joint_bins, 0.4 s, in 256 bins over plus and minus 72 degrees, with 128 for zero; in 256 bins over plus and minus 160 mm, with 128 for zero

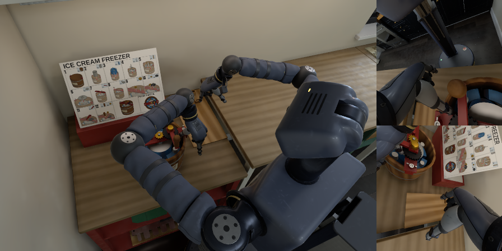R joints 81 49 -74 107 73 -82 17, 527 -197 283, -13 -27 -95, 77 57 -27, 68, tips 15 -10 124, 15 102 125, 6 44 74, -10 40 66, -21 39 60. L joints 92 12 -101 87 119 -85 -97, 432 2 219, 17 9 -98, 96 20 19, 70, tips 15 11 123, 15 -104 124, 6 -44 74, -9 -40 66, -21 -39 60. Torso joints 716. Base. Camera 24 408 1063, 45 -43 -78, -63 -78 6

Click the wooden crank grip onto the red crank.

128 128 128 128 128 128 128 181 128 128 128 128 128 128 128 128 128 128 128 128 128 128 128 137 127 133 125 136 121 130 185 128 128 128 128 128 128 128 128 128 128 128 128 128 128 128 128 128 128 128
